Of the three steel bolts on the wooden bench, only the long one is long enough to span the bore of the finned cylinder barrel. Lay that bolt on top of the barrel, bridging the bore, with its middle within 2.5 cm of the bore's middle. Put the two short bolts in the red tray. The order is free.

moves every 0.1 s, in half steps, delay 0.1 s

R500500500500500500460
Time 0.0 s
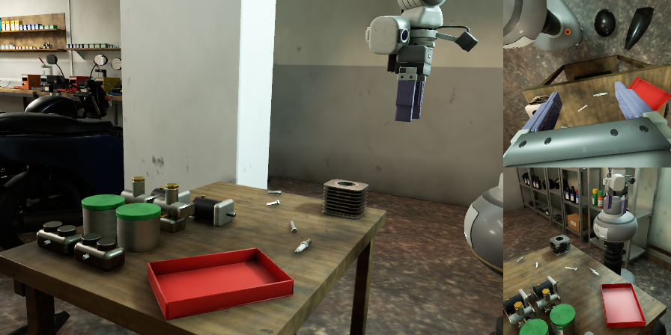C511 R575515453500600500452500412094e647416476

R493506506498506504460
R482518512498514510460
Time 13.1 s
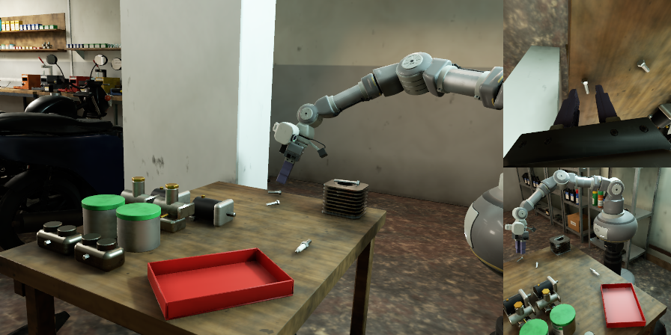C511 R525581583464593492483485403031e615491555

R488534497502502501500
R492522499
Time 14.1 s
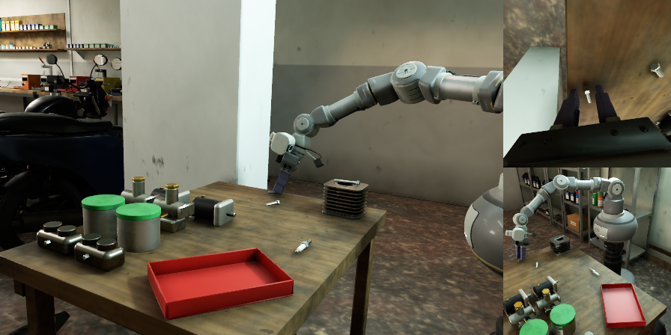C511 R522588583464593493482486403031e612496554

R500500500
hold
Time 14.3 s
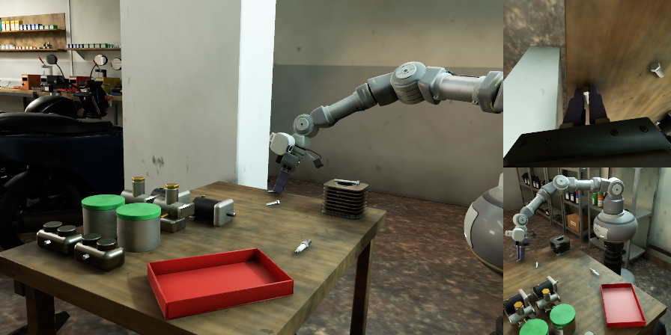C511 R522588583464593493482485403013e612497554

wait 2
R500486500
R500472500
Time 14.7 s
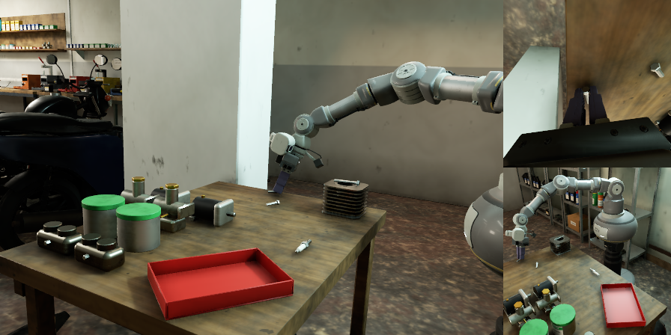C511 R522588583464593493482485403013e612497554

R500454496
R499446491
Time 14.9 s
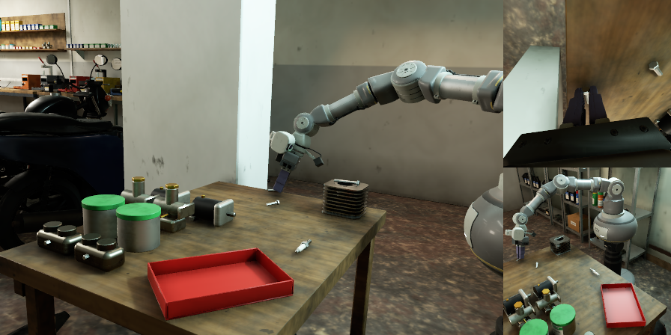C511 R522586583464593493482486403013e613495554

R499446487
R497456486
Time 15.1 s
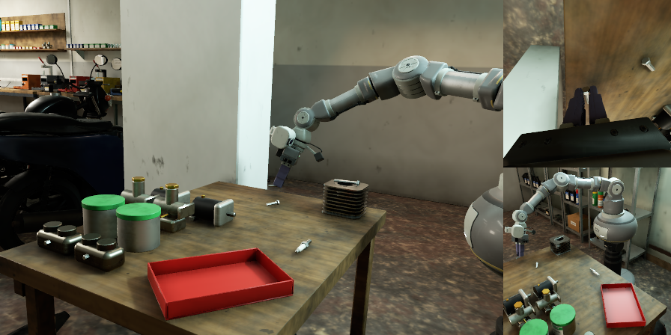C511 R522581582464593493482486403013e613491554

R497472490
R499488493
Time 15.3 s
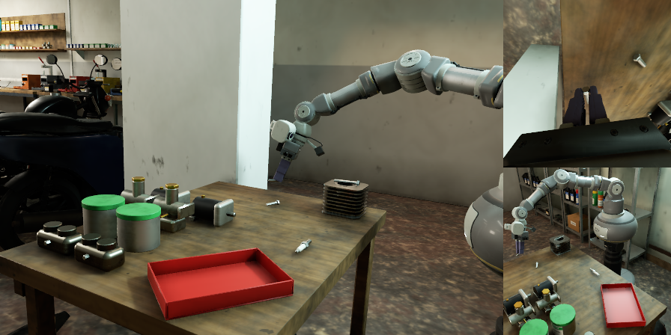C511 R522577581464593493482486403013e614488554

hold
hold
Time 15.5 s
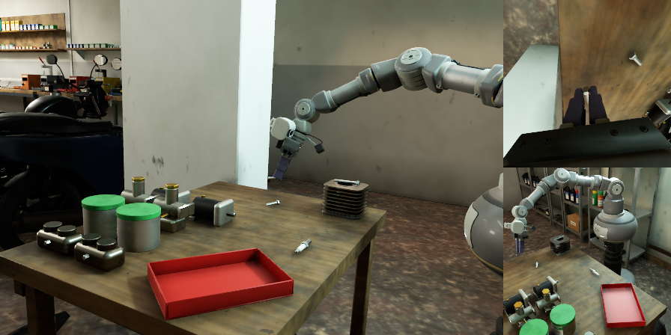C511 R522576580464593493482485403013e614487553

hold
R498490484
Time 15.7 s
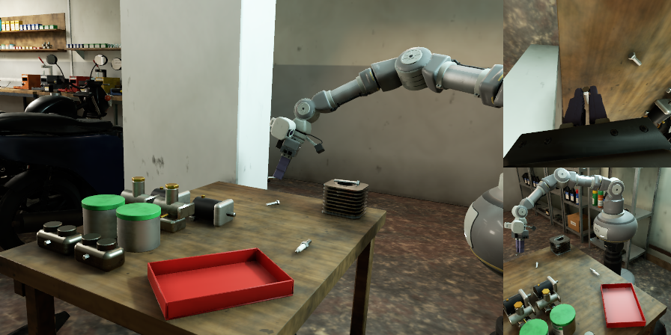C511 R522576580464593493482485403013e614487553

R495482465502500501500
R488478439504498500500
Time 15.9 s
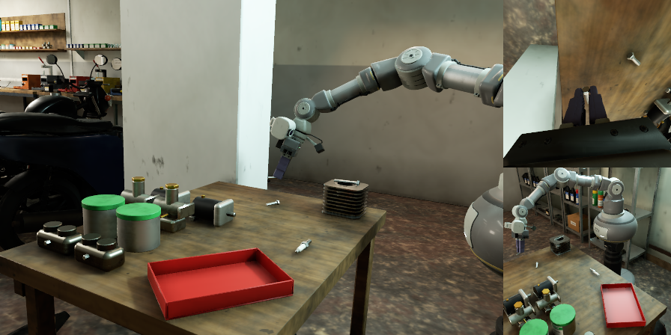C511 R521575579464593493482485403013e614486553

R486482417506498500500e489446474
R484486396506498500500e483438463
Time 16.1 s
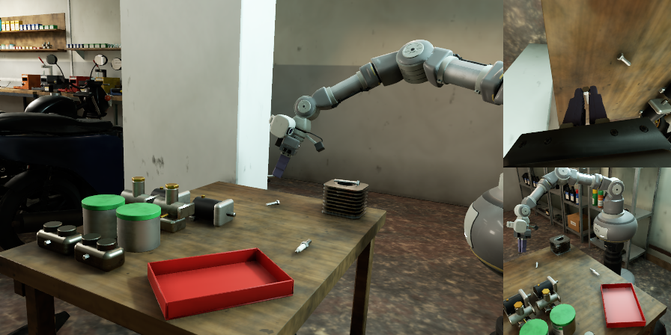C511 R520573573464593494482487402013e613482552

R482486380506498500500e474438453
R480488373506498500500
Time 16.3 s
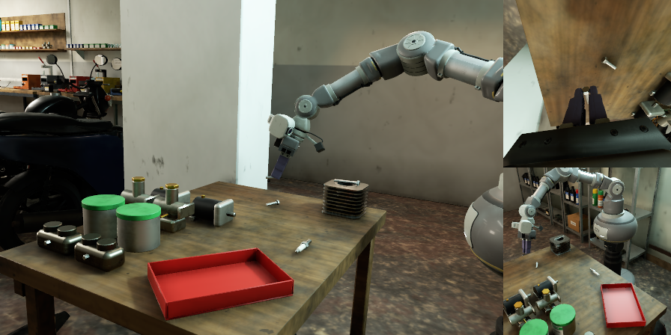C511 R519572564463593496483489402013e612477549

R479492371504498500500
R479492371504496500500
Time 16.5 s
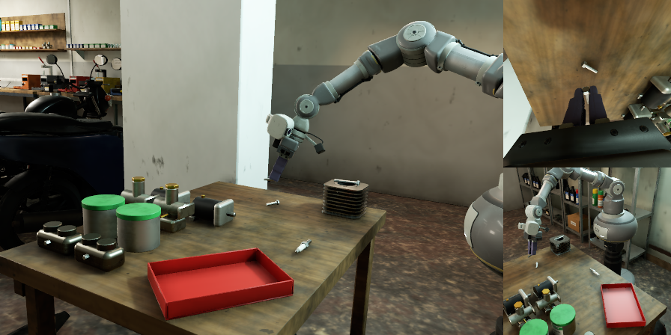C511 R517571552463593498483491402013e609471544

R479494372505496498500
R479494371505496498500
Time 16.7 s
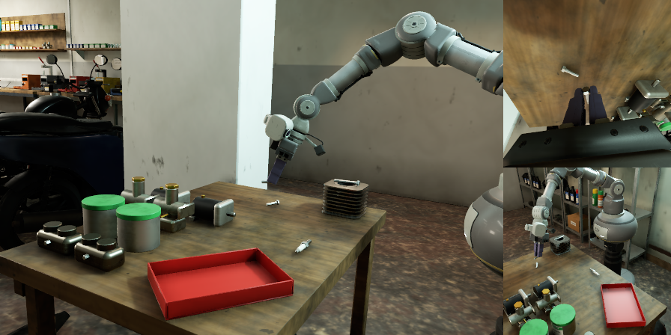C511 R515570540463593499485492401013e605466537

R479494371504496500500
R479496371504494500500
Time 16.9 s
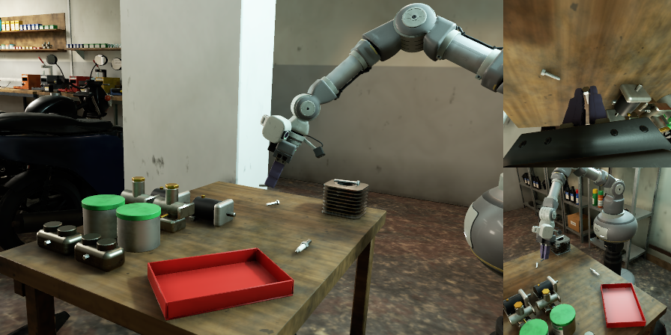C511 R513570529464593500486494401013e601463530

R479496371502494501500
R478496370500494500500
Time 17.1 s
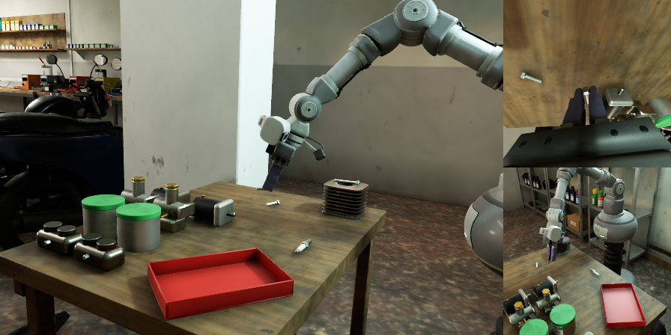C511 R511570517463593500488495401013e597460521

R479496371500494500500
R479496371498494499500e471498428
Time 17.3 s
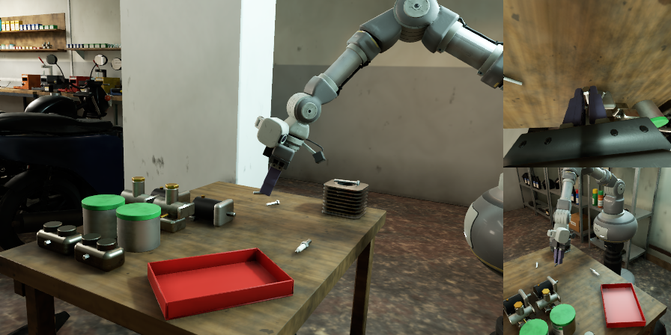C511 R509569506463593499489495401013e594458514

R479498371498494499500e474502431
R478496370496494500500
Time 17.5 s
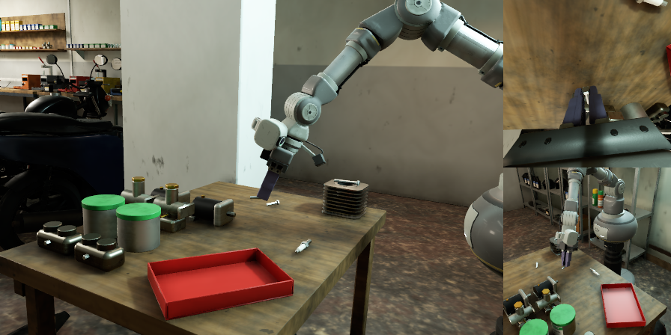C511 R507569494464593499491495401013e591458506

R478498368496494500500
R478498368496494500500
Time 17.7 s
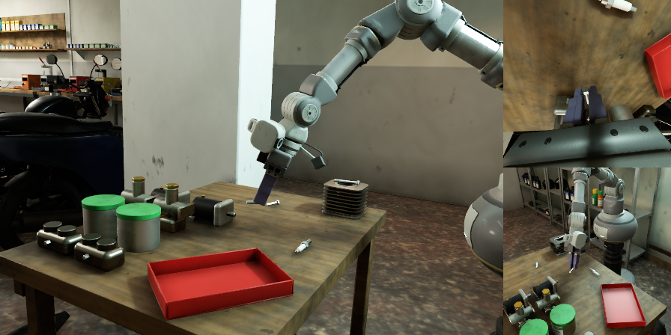C511 R505569482464593497493494400013e589458501

R480498369496496500500
R480500369496496500500
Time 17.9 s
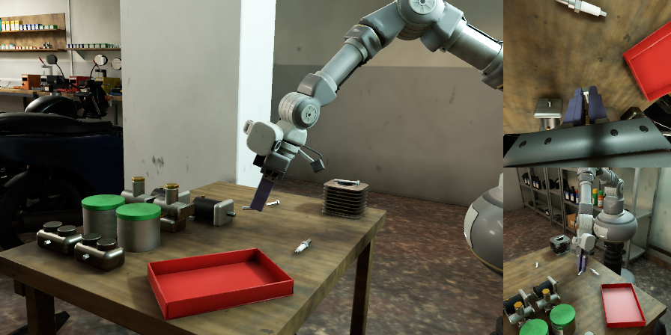C511 R504569470464593495494493400013e587459494

R480502369494496500500
R479514371494494500500
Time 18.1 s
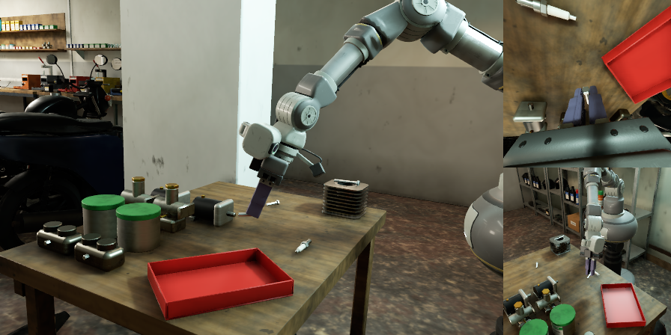C511 R502569459464593493495491400013e585461487

R479528377
R483546394496496500500
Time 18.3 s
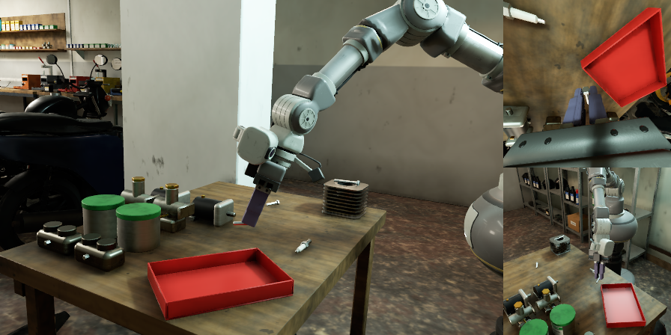C511 R500570447465593491497489401013e583464481

R486560412496496500500
R491564442494496500500
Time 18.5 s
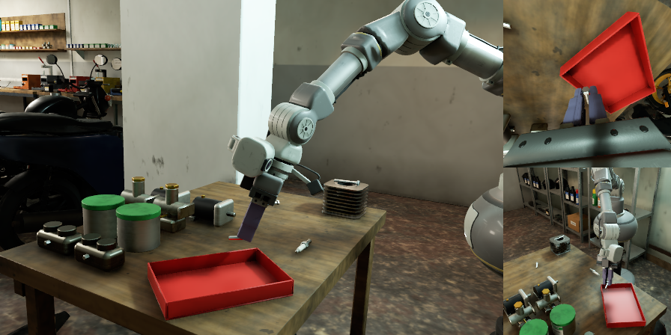C511 R498575437466593490498488401013e581469475

R497560466
R500546485496498500500
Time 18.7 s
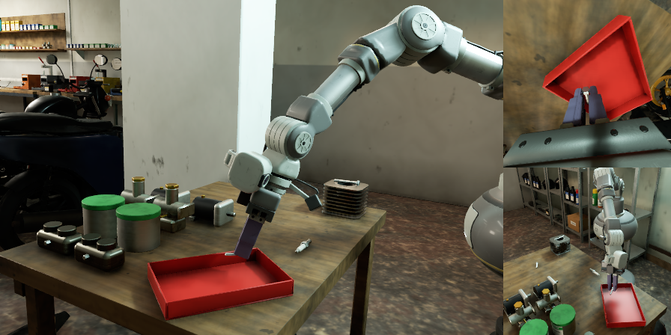C511 R498581432466593488499487401013e579475471

R500532496497498501500
R500520500
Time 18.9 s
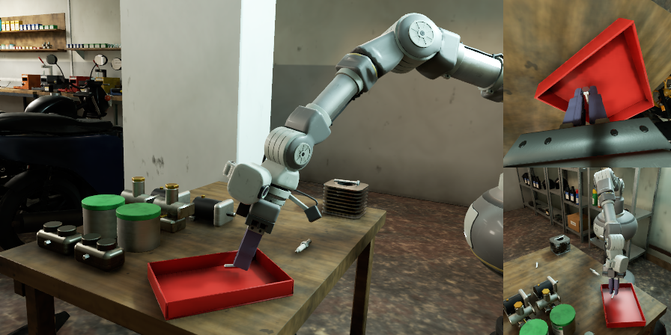C511 R498585431466593487499486401013e577479470

R499512502500500500518
R500504500
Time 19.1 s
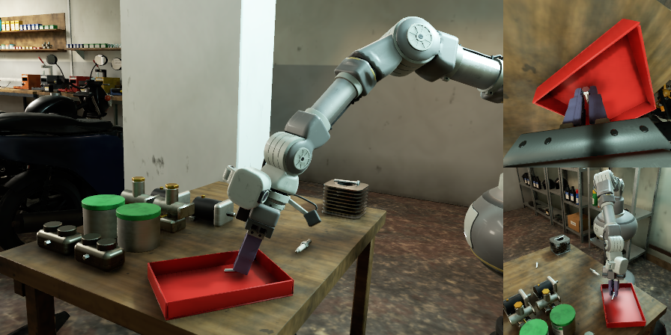C511 R498587431466593486500485401013e577480470

hold
hold
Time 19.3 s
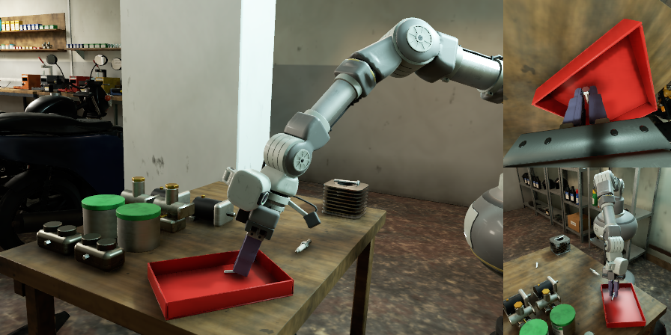C511 R498587431466593486500485401013e577481470

hold
hold
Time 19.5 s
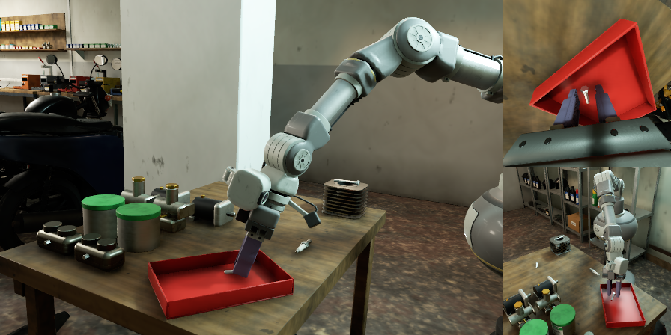C511 R498587431466593486500485401031e577481470

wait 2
R499484502e502492512
R500468504
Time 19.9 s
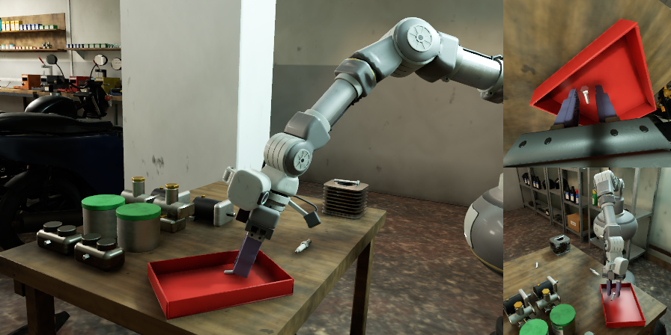C511 R498587431466593486500485401031e577481470

R504446517504496502500
R509434532506494502500
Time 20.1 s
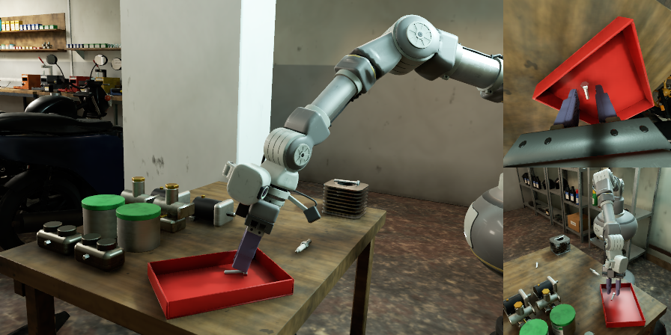C511 R497584432466593486500485401031e577479471

R512430561509492504500
R516434589512490503500
